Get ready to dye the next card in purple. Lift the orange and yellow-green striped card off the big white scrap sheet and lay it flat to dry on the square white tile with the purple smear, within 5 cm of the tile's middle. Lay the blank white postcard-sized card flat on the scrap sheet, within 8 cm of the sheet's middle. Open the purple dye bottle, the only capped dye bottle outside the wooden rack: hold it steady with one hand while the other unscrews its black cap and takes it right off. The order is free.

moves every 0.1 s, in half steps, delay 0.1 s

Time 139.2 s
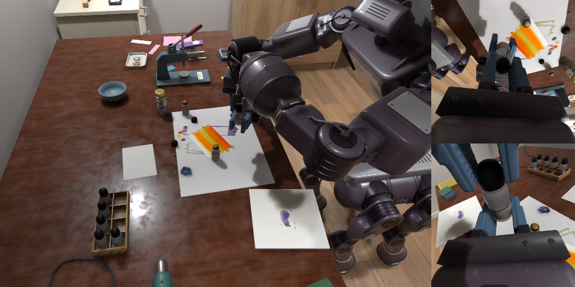C543 R514665439457507410410500543027e540670566 L516650441500600500407500537023e557618367

hold
R500500500500500500490 L500500500500474500500
L500500500500446500500
L500500500500416500500
L500500500501400502500
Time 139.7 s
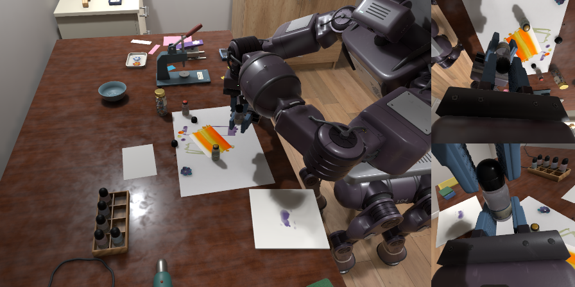C543 R514665439457507410410500543027e540670566 L516650441500600500401500514023e557618367

L500500500501390502500e502494499
L500500500501388502500
L500500500501388502500
L498500501500388500500e500494500
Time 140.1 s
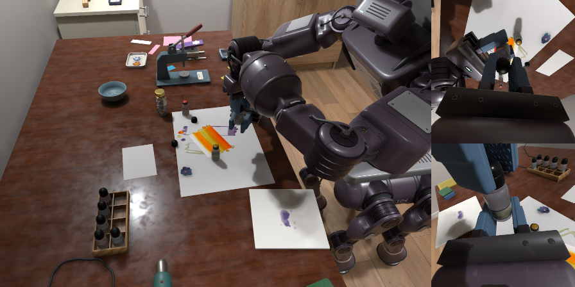C543 R514664439457507410410500543027e541669566 L516650441500600500418500443023e557617367

L498500501500388500500
L498500501501388502500
L499498498501388502500
L499500498501388502500e501492497
